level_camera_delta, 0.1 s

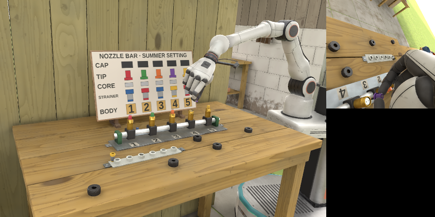R 155 321 1218, -30 95 6, -37 -6 -93, 0, tips 25 50 155, 26 81 157, 9 63 94, -14 59 83, -31 58 76. Base. Camera 467, 1 29 96, 100 -5 0

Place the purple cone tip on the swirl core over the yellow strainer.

R489513498500500500501t500503499i500497498m500500500r500501499l500501500 B500500500
